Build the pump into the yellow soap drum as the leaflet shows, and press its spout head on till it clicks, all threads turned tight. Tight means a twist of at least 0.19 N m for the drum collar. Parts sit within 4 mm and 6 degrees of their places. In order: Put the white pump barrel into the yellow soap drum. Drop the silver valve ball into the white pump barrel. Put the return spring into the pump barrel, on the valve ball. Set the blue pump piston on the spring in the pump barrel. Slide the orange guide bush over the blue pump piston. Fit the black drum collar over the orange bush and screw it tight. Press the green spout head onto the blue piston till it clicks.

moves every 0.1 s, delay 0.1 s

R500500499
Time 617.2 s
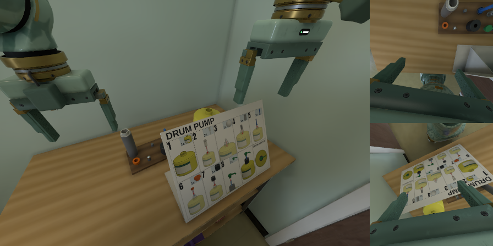C538 R543531311499600499404499471110e606503290 L444548302500600500596500528110e392505254

R503499491
R507499478 L500499499
R510499468
R510499466
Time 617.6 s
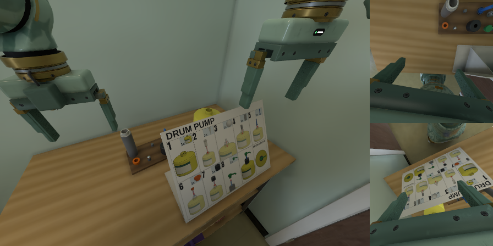C538 R545531303499600500404499471110e610504288 L444548302500600500596500528110e392505254

R507500475
R503500489
hold
hold
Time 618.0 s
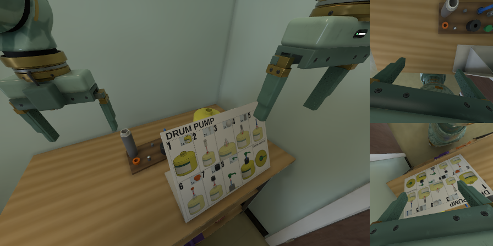C538 R547531297499600500404499471110e612505286 L444548302500600500596500528110e392505254

hold
hold
hold
R500499499
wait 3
R501496498 L501496499e503491497
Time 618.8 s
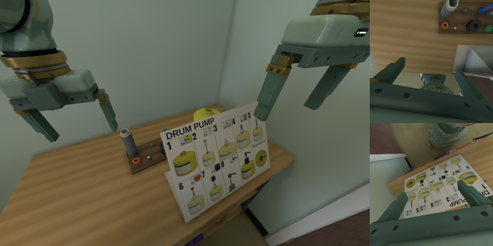C538 R547531297499600499404499471110e612505286 L444548302500600500596500528110e392505254

R501489497e500495502 L501489498e505478491
R501481497501500500500e498489504 L500480497501500500500e508469488
R500476498e498483501 L500475498e509467488
R500475500e498480499 L500475500e509469491
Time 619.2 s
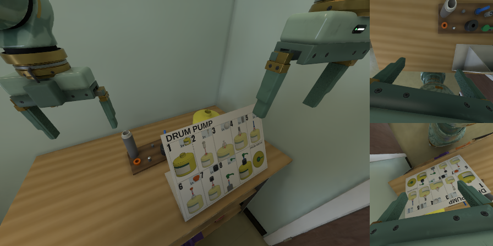C538 R546530299499600500404499471110e610506289 L443547305500600501596500528110e394500252

R500479501e499481498 L499479501e508473494
R500486501e500484499 L499486501e506478496
R499495502499500500500e500492500 L500495501e503488499
Re500498501 L500499501500500500500
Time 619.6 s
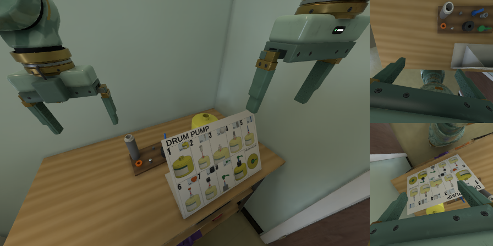C538 R545531303500600499404499471110e609507292 L442548309500600500596500528110e395499254

L499501501
hold
hold
B500500501
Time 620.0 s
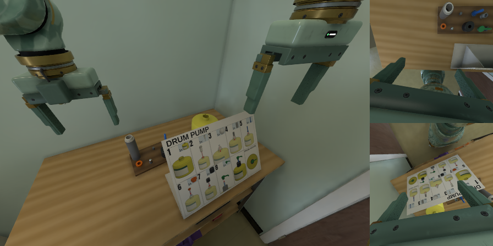C538 R545531303499600499404499471110e609508292 L442549309500600500596500528110e395499254

B499499507
B499497520
B498495534
R500499499 B497493547
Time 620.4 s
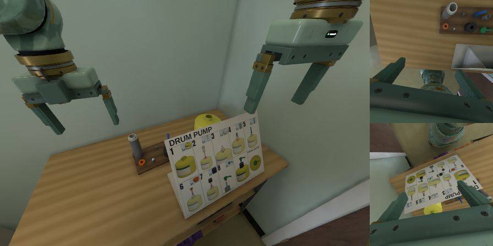C538 R545531303499600499404499471110e609508292 L442549309500600500596500528110e395499254

B496491558
B496489565
B496488570
B496489573
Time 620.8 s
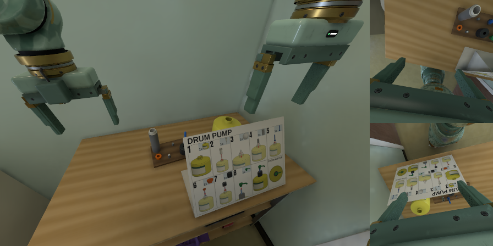C538 R545531303499600499404499471110e609508292 L442549309500600500596500528110e395499254

B496489573
B496489568
B496490562
B497492553
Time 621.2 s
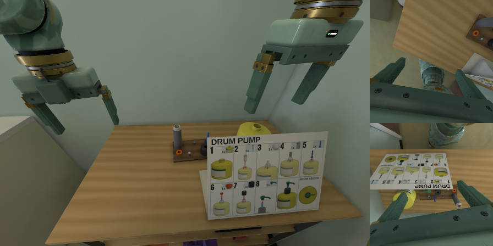C538 R545531303500600499404499471110e609508292 L442549309500600500596500528110e395499254

B498494541
B498496528
B499498513
hold
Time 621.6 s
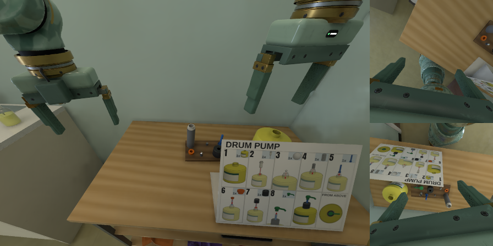C538 R545531303500600499404499471110e609508292 L442549309500600500596500528110e396499254

hold
hold
hold
hold
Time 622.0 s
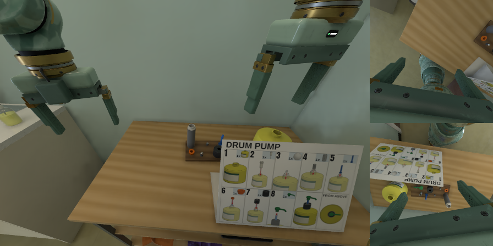C538 R545531303499600499404499471110e609508292 L442549309500600500596500528110e395499254

hold
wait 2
R499500499499500501500
R497501498498501502500
R495502497496502502500
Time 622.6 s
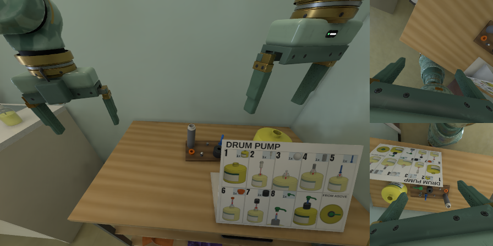C538 R545532303498600498404497472110e609508293 L442549309500600500596500528110e395499254

R492503496494502503500e499501502
R490504496493502504500e500502502
R488504494491503506500e499505504
R486503493489505507500e499506505
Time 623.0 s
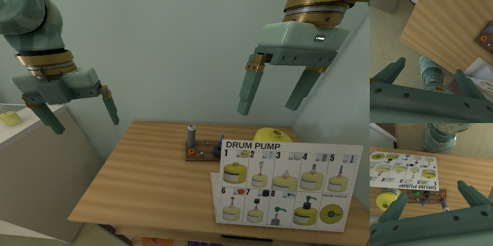C538 R540533301492599487404489476110e609509294 L442548309500600500596500528110e395499254

R483502492487506508500e499507506
R480502490485507509500e498508507
R478500489483509509500e498509507
R475496489479511510500e497510508
